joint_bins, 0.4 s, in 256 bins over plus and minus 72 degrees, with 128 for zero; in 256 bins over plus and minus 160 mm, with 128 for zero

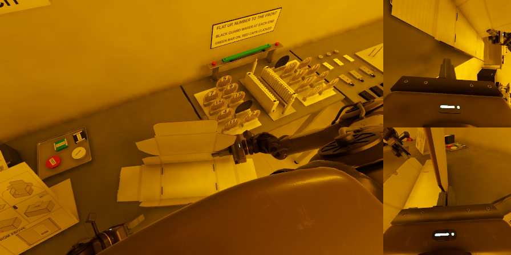R joints 24 64 -93 71 27 54 -128, 374 -284 69, 39 87 -30, 91 -41 -1, 2. L joints 40 56 -115 100 13 6 -82, 293 78 40, 25 -76 -60, -29 -65 70, 0. Torso joints 888. Base. Camera 118 -40 786, 48 -26 -84, -47 -88 0

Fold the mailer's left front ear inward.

128 129 127 130 128 127 127 0 128 129 128 128 128 129 128 0 128 141 96 130
